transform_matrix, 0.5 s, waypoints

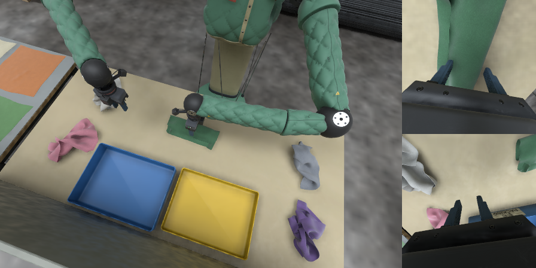R 687 -359 149, -1 0 -100, 1 100 0, 36. L 615 -42 23, -1 0 -100, -100 2 1, 72. Base. Camera 988 84 847, -39 -9 -92, -31 95 4
right matrix: -1.000 0.014 -0.005 0.687 0.014 1.000 0.004 -0.359 0.005 0.004 -1.000 0.149; gripper: 0.036
left matrix: -0.015 -1.000 -0.007 0.615 -1.000 0.015 -0.001 -0.042 0.001 0.007 -1.000 0.023; gripper: 0.072
base: 0.000 0.000 0.000

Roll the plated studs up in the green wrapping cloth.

left matrix: -0.015 -1.000 -0.006 0.615 -1.000 0.015 -0.001 -0.041 0.001 0.006 -1.000 0.017
